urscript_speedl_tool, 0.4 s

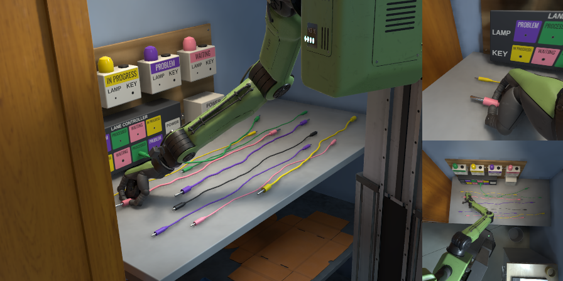R -257 639 1213, -35 85 -38, -73 0 68, 2, tips 17 34 106, 18 58 108, 7 43 65, -10 42 57. Base. Camera 1455, -2 36 93, 100 6 0

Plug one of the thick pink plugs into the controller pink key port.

speedl(in_tool([-0.021, 0.002, -0.017, 0.00, -0.02, 0.00]), a=5)
rq_move(255)
set_thumb([0.000, 0.000, 0.000])
set_index([0.000, 0.000, 0.000])
set_middle([0.000, 0.003, -0.004])
set_ring([0.000, 0.002, -0.001])
set_base([0.000, 0.000, 0.000])
